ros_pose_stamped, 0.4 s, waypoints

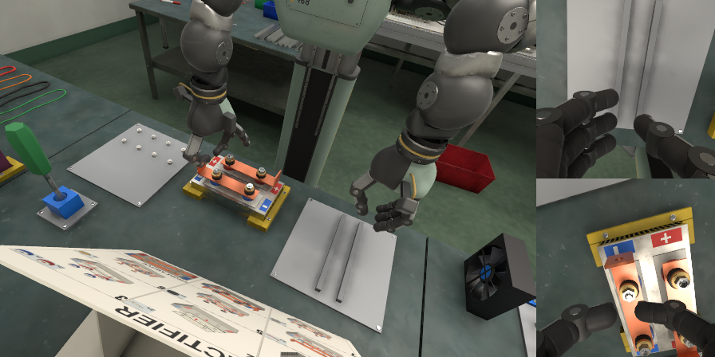R 542 -56 112, -1 0 -100, -99 17 1, 13, tips 0 -16 129, 23 90 138, 0 15 131, -23 90 139. L 525 282 138, 1 -2 -100, 6 -100 2, 14, tips 0 16 145, 23 -15 146, 0 -15 147, -23 -15 146. Base. Camera 903 200 517, -66 -23 -72, -44 89 12
right_pose: {position: {x: 0.5424, y: -0.0560, z: 0.1124}, orientation: {x: 0.646, y: -0.763, z: -0.003, w: 0.003}}
right_gripper: {position: 0.0133}
right_thumb: {thumb_x: 0.0000, thumb_y: -0.0161, thumb_z: 0.1287}
right_index: {index_x: 0.0230, index_y: 0.0903, index_z: 0.1384}
right_middle: {middle_x: 0.0000, middle_y: 0.0149, middle_z: 0.1309}
right_ring: {ring_x: -0.0230, ring_y: 0.0900, ring_z: 0.1386}
left_pose: {position: {x: 0.5251, y: 0.2818, z: 0.1383}, orientation: {x: 1.000, y: 0.028, z: 0.007, w: 0.009}}
left_gripper: {position: 0.0137}
left_thumb: {thumb_x: 0.0000, thumb_y: 0.0163, thumb_z: 0.1449}
left_index: {index_x: 0.0230, index_y: -0.0152, index_z: 0.1463}
left_middle: {middle_x: 0.0000, middle_y: -0.0152, middle_z: 0.1466}
left_ring: {ring_x: -0.0230, ring_y: -0.0147, ring_z: 0.1464}
base: {forward: 0.0000, left: 0.0000, turn_left: 0.000}

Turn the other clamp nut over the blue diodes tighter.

right_pose: {position: {x: 0.5463, y: -0.1438, z: 0.1291}, orientation: {x: 0.646, y: -0.763, z: -0.004, w: 0.003}}
right_gripper: {position: 0.0207}
right_thumb: {thumb_x: 0.0000, thumb_y: -0.0212, thumb_z: 0.1286}
right_index: {index_x: 0.0230, index_y: 0.1023, index_z: 0.1293}
right_middle: {middle_x: 0.0000, middle_y: 0.0196, middle_z: 0.1299}
right_ring: {ring_x: -0.0230, ring_y: 0.1018, ring_z: 0.1296}
left_pose: {position: {x: 0.5251, y: 0.2806, z: 0.1387}, orientation: {x: 1.000, y: 0.028, z: 0.007, w: 0.008}}
left_gripper: {position: 0.0136}
left_thumb: {thumb_x: 0.0000, thumb_y: 0.0162, thumb_z: 0.1450}
left_index: {index_x: 0.0230, index_y: -0.0153, index_z: 0.1462}
left_middle: {middle_x: 0.0000, middle_y: -0.0154, middle_z: 0.1467}
left_ring: {ring_x: -0.0230, ring_y: -0.0148, ring_z: 0.1462}
base: {forward: 0.0000, left: 0.0001, turn_left: 0.000}
